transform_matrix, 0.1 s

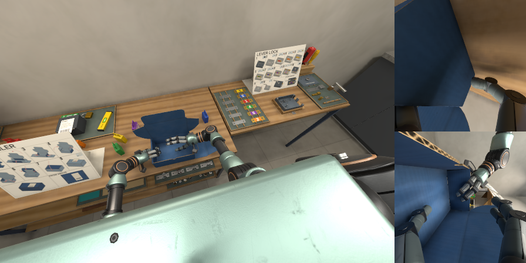R 459 32 75, 2 97 -23, -1 23 97, 113, tips 0 -64 146, 12 66 147, -12 66 147. L 487 149 36, 57 -55 -61, 38 84 -40, 39, tips 0 27 129, 12 -32 130, -12 -27 130. Base. Camera 114 -19 771, 50 -13 -86, -26 -97 0
right matrix: -1.000 -0.006 0.024 0.459 0.022 0.230 0.973 0.032 -0.012 0.973 -0.230 0.075; gripper: 0.113; thumb: 0.000 -0.064 0.146; index: 0.012 0.066 0.147; middle: -0.012 0.066 0.147
left matrix: -0.729 0.379 0.570 0.487 0.008 0.837 -0.548 0.149 -0.684 -0.395 -0.613 0.036; gripper: 0.039; thumb: 0.000 0.027 0.129; index: 0.012 -0.032 0.130; middle: -0.012 -0.027 0.130
base: 0.000 0.000 0.000

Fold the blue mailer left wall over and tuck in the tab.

right matrix: -1.000 0.001 0.013 0.456 0.013 0.201 0.980 0.032 -0.002 0.980 -0.201 0.068; gripper: 0.126; thumb: 0.000 -0.078 0.142
left matrix: -0.710 0.403 0.577 0.484 0.019 0.830 -0.557 0.151 -0.704 -0.385 -0.597 0.036; gripper: 0.037; index: 0.012 -0.029 0.130; middle: -0.012 -0.026 0.130
